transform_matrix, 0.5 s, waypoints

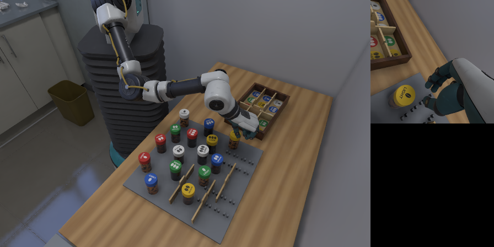R 546 -498 117, 3 1 -100, 99 12 3, 14, tips 15 32 125, 24 61 126, 7 61 126, -10 40 66, -21 39 59. Base. Camera 406 -1070 757, -8 69 -72, 99 11 0
matrix: -0.116 0.993 0.030 0.546 0.993 0.115 0.010 -0.498 0.007 0.031 -1.000 0.117; gripper: 0.014; thumb: 0.015 0.032 0.125; index: 0.024 0.061 0.126; middle: 0.007 0.061 0.126; ring: -0.010 0.040 0.066; little: -0.021 0.039 0.059
base: 0.000 0.000 0.000

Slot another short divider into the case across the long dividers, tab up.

matrix: 0.417 0.909 0.004 0.497 0.909 -0.417 -0.003 -0.642 -0.001 0.005 -1.000 0.103; index: 0.024 0.062 0.126
